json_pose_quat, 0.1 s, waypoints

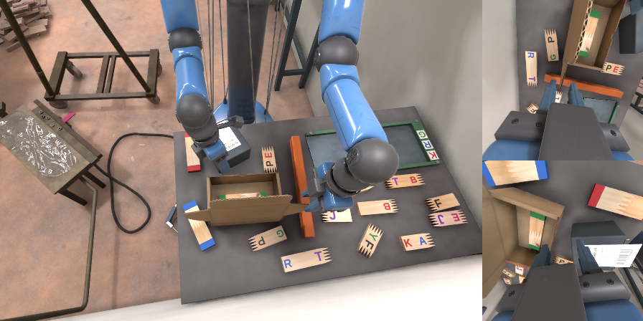R 539 -69 977, 9 22 -97, -81 -55 -20, 53. L 674 161 1067, 2 -19 -98, -99 -12 0, 26. Base. Camera 855 -21 1662, -43 2 -90, -3 100 3
{"right": {"position": [0.539, -0.069, 0.977], "rotation": [0.118, -0.880, 0.459, 0.013], "gripper": 0.053}, "left": {"position": [0.674, 0.161, 1.067], "rotation": [0.063, 0.746, -0.659, 0.071], "gripper": 0.026}, "base": [0.000, 0.000, 0.000]}

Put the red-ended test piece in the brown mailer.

{"right": {"position": [0.512, -0.092, 0.976], "rotation": [0.107, -0.911, 0.397, -0.024]}, "base": [0.000, 0.000, -0.001]}
